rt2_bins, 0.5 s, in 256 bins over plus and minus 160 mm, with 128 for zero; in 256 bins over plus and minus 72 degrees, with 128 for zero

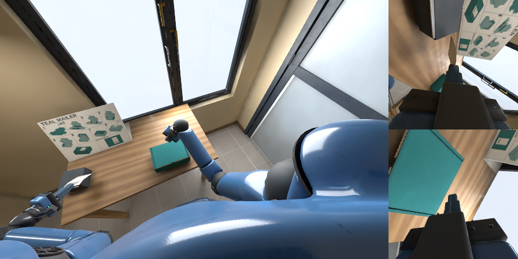R 548 10 163, 34 37 -86, 57 65 50, 0. L 416 528 169, 76 -38 -53, 56 -4 83, 0. Base. Camera 98 -23 862, 55 -17 -82, -30 -95 0

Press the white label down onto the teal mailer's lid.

0 128 128 128 128 128 128 255 153 42 129 128 128 131 255 128 128 128
